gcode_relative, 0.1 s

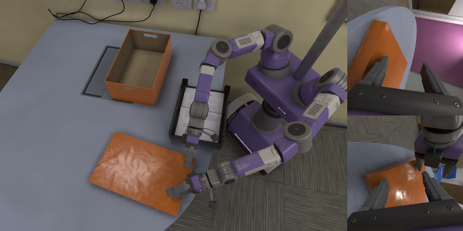R 711 72 828, 58 54 -61, 44 42 79, 73. L 836 148 832, 92 -26 -30, 29 -8 95, 72. Camera 926 324 1769, -26 -44 -86, -84 54 -2

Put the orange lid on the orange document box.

T1 G91 G1 X0.1 Y0.0 Z-2.8
T2 G91 G1 X0.1 Y0.1 Z-3.3
